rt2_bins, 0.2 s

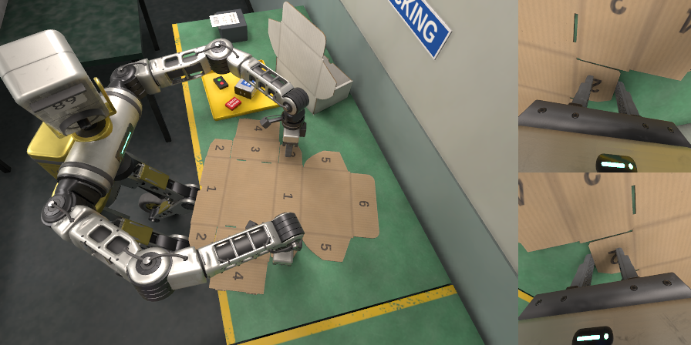R 573 -199 17, 0 7 -100, -2 100 7, 41. L 566 151 17, 0 -7 -100, -2 100 -7, 41. Base. Camera 537 -459 881, -6 50 -86, 99 12 1

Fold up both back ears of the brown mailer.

0 132 118 130 128 128 128 162 133 117 131 128 128 128 162 128 128 128
